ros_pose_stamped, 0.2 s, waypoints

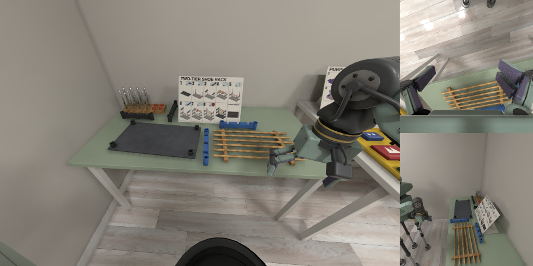R 508 -142 222, 0 0 -100, 0 100 0, 120. Base. Camera 236 29 537, 72 26 -64, 34 -94 0
pose: {position: {x: 0.5082, y: -0.1416, z: 0.2220}, orientation: {x: 0.000, y: -1.000, z: 0.000, w: 0.000}}
gripper: {position: 0.1200}
base: {forward: 0.0000, left: 0.0000, turn_left: 0.000}

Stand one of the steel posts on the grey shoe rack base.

pose: {position: {x: 0.5082, y: -0.1416, z: 0.2841}, orientation: {x: 0.001, y: -1.000, z: 0.000, w: 0.000}}
